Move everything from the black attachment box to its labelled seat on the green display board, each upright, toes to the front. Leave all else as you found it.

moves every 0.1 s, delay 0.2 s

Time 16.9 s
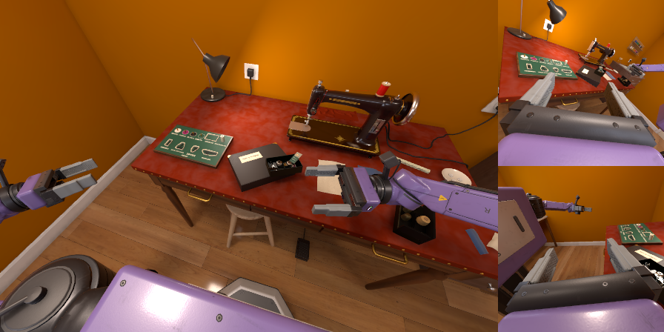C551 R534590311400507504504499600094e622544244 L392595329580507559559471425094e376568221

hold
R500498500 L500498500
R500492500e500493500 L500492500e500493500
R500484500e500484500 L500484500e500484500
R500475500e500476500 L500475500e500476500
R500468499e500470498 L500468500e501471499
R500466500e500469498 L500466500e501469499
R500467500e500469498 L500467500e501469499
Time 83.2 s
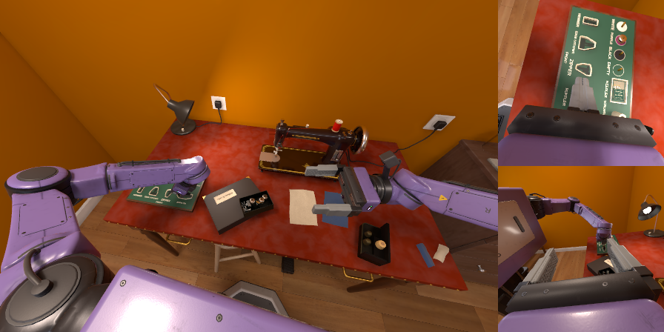C551 R533590311400507504504499600094e622544244 L421659350440579510518501598000e387583305

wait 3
L500501500
L500503500
L501505500
L501506499
L501506499
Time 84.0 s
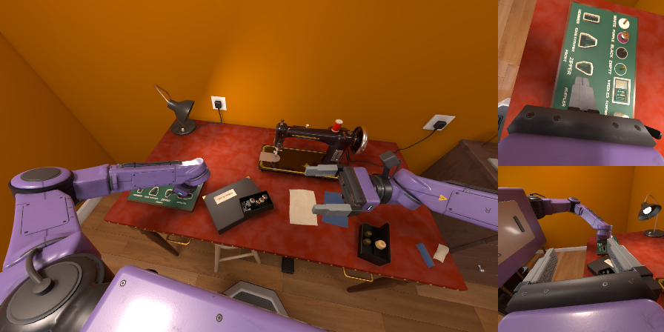C551 R533590311400507504504499600094e622544244 L421661350440579511518500598000e387584305

L500505499
hold
L500502500
hold
hold
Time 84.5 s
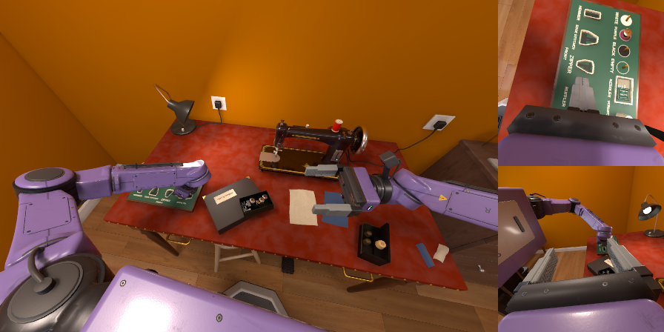C551 R533590311400507504504499600094e622544244 L421662350440579511518500598000e388585305

L500500500500500500510
L500500500500500500508
hold
hold
L500499500
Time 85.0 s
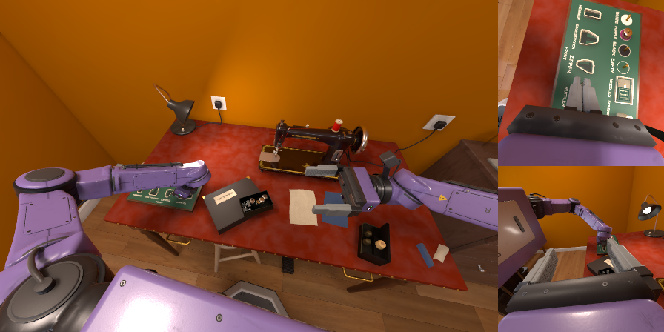C551 R533590311400507504504499600094e622544244 L421663350440579511518500598006e388585305

L500495500
L500490500
L500485500
L500484500
L500487500
hold
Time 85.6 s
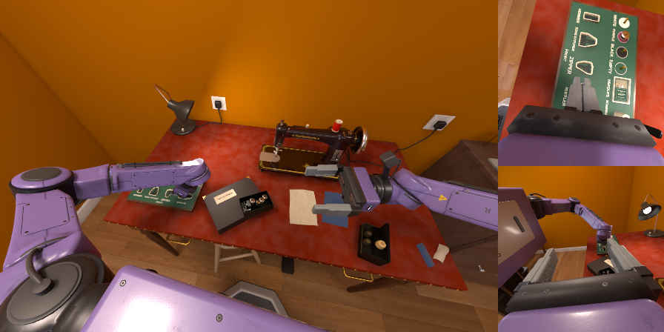C551 R533590311400507504504499600094e622544244 L421658350440579511518500598006e387583305

hold
hold
hold
L508498500499512501534
L517497501497524503500
L525496502496534504500
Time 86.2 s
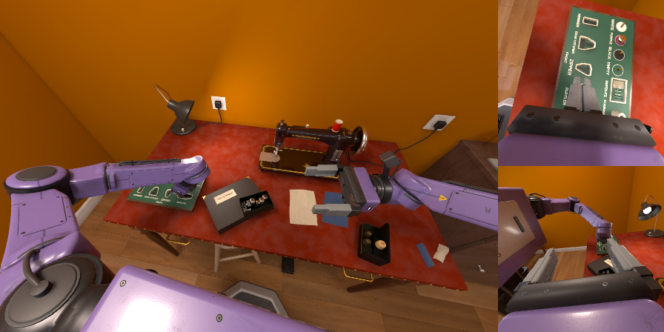C551 R533590311400507504504499600094e622544244 L421657350440579512520500598006e387582305

L528496502496538505500
L529496502496539505500e500501500
L530496502496540504500e498500498
L530496501495540504500e497499497
L531496501495540504500e496499496
